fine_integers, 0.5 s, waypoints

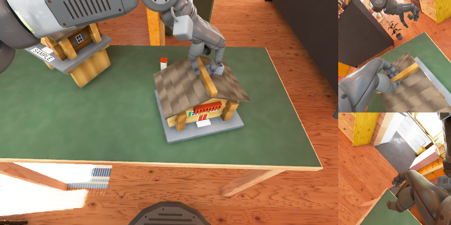R 357 -416 119, 0 0 -100, -97 -24 0, 50, tips 15 14 125, 24 79 125, 7 79 125, -10 40 66, -22 39 60. L 493 -77 162, 0 0 -100, -25 97 0, 9, tips 16 -36 124, 24 -60 125, 7 -60 125, -10 -43 56, -22 -41 51. Base. Camera 160 0 461, 56 2 -83, 2 -100 -1
35689,-41619,11895,24769,-19303,-75,4998,1469,1422,12454,2392,7900,12504,650,7939,12508,-1004,3989,6594,-2166,3936,5951,49289,-7697,16248,3907,-31158,60,884,1580,-3648,12413,2356,-6042,12499,745,-6023,12467,-986,-4314,5612,-2176,-4140,5104,0,0,0

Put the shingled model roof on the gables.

35672,-41518,11956,24773,-19306,-81,4987,1475,1464,12451,2389,7886,12503,647,7915,12503,-1035,4005,6540,-2118,3952,5854,49331,-7715,16945,3938,-31138,24,1436,1585,-3355,12381,2381,-6307,12549,730,-6277,12513,-1001,-4299,5583,-2087,-4049,5189,39,-82,-5
